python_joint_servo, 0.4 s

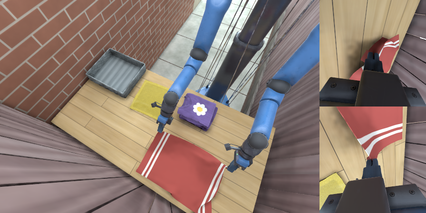R joints 1 12 82 1 -61 -92, 634 -221 123, 55 1 -84, 84 1 55, 2. L joints -1 12 83 -1 -61 92, 632 205 124, 55 0 -84, 84 1 55, 2. Torso joints 807. Base. Camera 828 -82 977, -34 -23 -91, -50 86 -3
right.servo_j([0.017, 0.212, 1.434, 0.021, -1.067, -1.605])
right.gripper.move(0.002)
left.servo_j([-0.026, 0.205, 1.444, -0.018, -1.068, 1.609])
left.gripper.move(0.002)
torso.move(0.807)
base.move(0.000, 0.000, 0.000)

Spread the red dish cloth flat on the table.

right.servo_j([0.011, 0.267, 1.470, 0.017, -1.139, -1.597])
right.gripper.move(0.005)
left.servo_j([-0.017, 0.258, 1.482, -0.012, -1.135, 1.598])
left.gripper.move(0.003)
